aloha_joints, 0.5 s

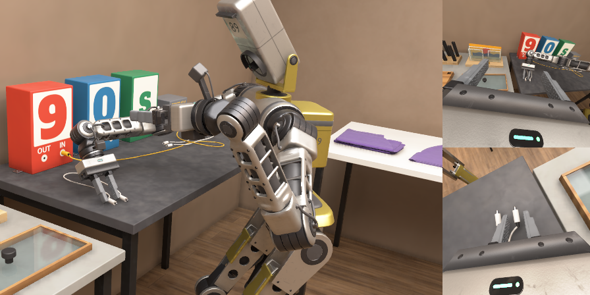R joints 69 11 -67 51 -77 92 -90, 493 -1 17, -39 51 -76, 80 60 0, 30. L joints 26 57 33 101 -63 87 -30, 403 366 353, 58 -80 -16, -81 -59 -2, 110. Torso joints 363. Base. Camera 504 1348 580, -22 -93 -28, -97 21 9
[0.448, 1.002, 0.574, 1.767, -1.097, 1.515, -0.519, 1.00, 1.210, 0.192, -1.163, 0.892, -1.352, 1.606, -1.571, 0.27, 0.363, 0.000, 0.000, 0.000]

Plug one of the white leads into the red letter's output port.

[0.448, 1.002, 0.574, 1.767, -1.097, 1.515, -0.519, 1.00, 1.210, 0.192, -1.163, 0.892, -1.352, 1.606, -1.571, 0.00, 0.363, 0.000, 0.000, 0.000]
